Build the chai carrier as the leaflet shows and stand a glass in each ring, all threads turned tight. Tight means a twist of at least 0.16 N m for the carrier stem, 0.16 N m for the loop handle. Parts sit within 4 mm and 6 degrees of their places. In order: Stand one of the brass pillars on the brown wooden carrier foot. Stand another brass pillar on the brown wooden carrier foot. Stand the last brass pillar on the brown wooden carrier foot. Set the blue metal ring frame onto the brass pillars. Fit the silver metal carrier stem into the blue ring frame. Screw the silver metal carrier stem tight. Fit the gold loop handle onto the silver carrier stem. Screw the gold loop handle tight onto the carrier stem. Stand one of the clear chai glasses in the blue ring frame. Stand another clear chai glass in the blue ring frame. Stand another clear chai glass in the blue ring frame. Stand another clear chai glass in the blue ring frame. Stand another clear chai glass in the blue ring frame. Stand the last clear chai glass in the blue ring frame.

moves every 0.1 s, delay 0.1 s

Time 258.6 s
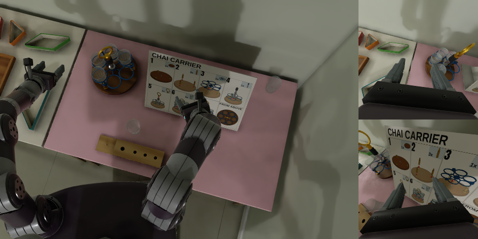C576 R513827358474560575594500533072e518726296 L380819384515564575598500481066e383727298

R553493494500507500500
R553494494500507499500
R553494495501507499500
R552494494501507500500
R552494494500506500500
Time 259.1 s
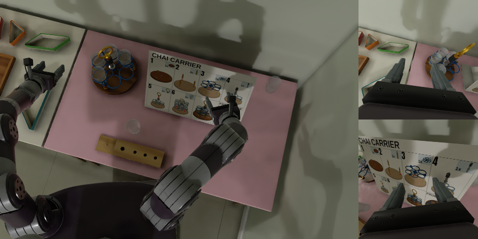C576 R542824355483560578598500521072e531726290 L380819384515564575598500481066e383727298

R552494495500506499500
R552495496500507499503
R551498498500507500500
R551501502500508500500
R549506508500510499500
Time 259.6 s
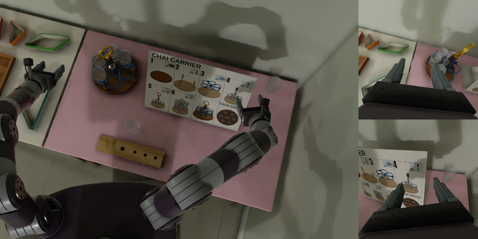C576 R571822352492560580600501509075e543730285 L380819384515564575598500481066e383727298

R546511514501512499500
R540518522501514499500
R534523528500515499500
R526527532500516499500
R519529534500516499500
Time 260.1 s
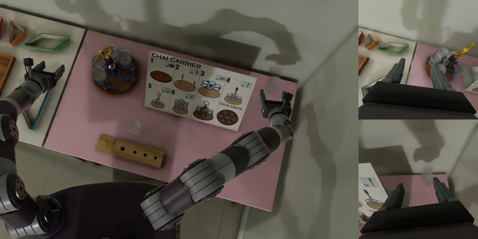C576 R595830362510560580599501487075e550745290 L380819384514564575598500481066e383727298

R513528532500515499500
R509525529501513499500
R505517521501510499500
R502511513500507499500
R501506508500504499500
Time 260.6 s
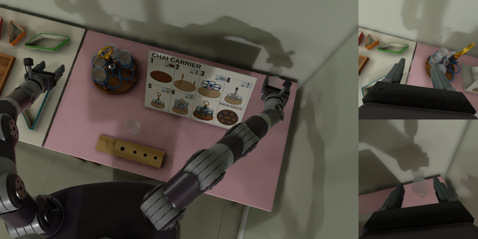C576 R603845378529559575593501464075e547764300 L380819384514564575598500481066e383727298

R500503505
R499502503501502500500
R499501501
R499499500
hold
